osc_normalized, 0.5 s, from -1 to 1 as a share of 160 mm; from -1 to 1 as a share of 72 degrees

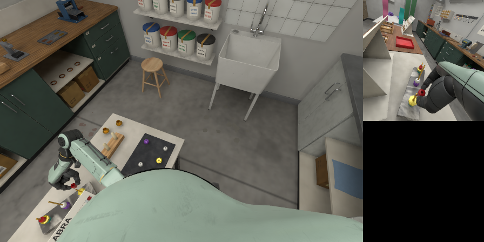R 437 410 147, -25 -5 -97, -22 98 0, 8, tips 20 38 148, 21 75 150, 8 53 80, -13 50 71. Base. Camera 98 -23 953, 53 -18 -83, -32 -95 0

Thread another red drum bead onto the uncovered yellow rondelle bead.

[-0.058, 0.021, -0.118, 0.000, 0.000, 0.000, 1.00, 0.000, 0.000, 0.000, 0.000, 0.000, 0.000, 0.000, 0.000, 0.000, 0.000, 0.000, 0.000, 0.000, 0.000, 0.000]
